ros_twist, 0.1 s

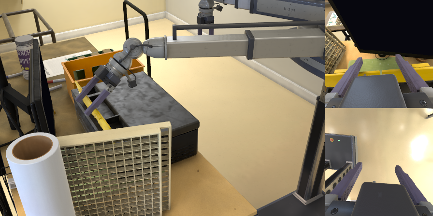R 260 -616 135, 0 0 -100, 0 -100 0, 80. L 986 -226 224, 78 0 -63, 0 -100 0, 80. Camera 1224 779 847, -38 -75 -54, -88 48 -3

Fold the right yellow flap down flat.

right_twist: {linear: {x: 0.000, y: 0.000, z: 0.000}, angular: {x: 0.00, y: 0.00, z: 0.00}}
right_gripper: {position: 0.080}
left_twist: {linear: {x: -0.118, y: 0.020, z: 0.003}, angular: {x: -0.01, y: 0.04, z: -0.01}}
left_gripper: {position: 0.080}
